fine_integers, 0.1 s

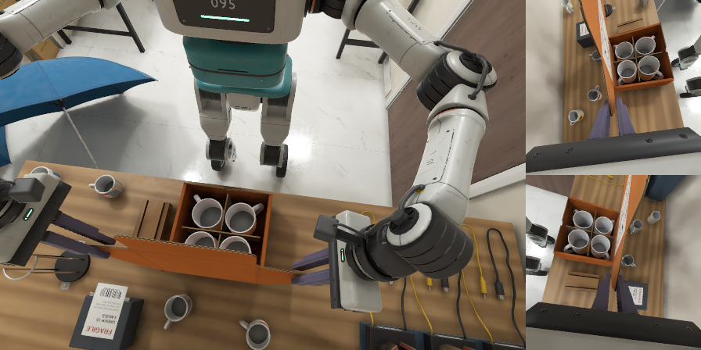R 617 -176 1046, 18 37 -91, 98 -3 19, 14. L 625 201 1046, 18 -38 -91, -98 -1 -19, 15. Base. Camera 629 123 1559, -35 -2 -94, -11 99 2
61685,-17580,104643,-20762,-20945,-6041,1431,62454,20065,104634,20513,-21064,6073,1460,0,0,0

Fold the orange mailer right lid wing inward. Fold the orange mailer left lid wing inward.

61688,-17575,104684,-20752,-20953,-6038,0,62449,20075,104659,20502,-21073,6069,0,-1,-1,3
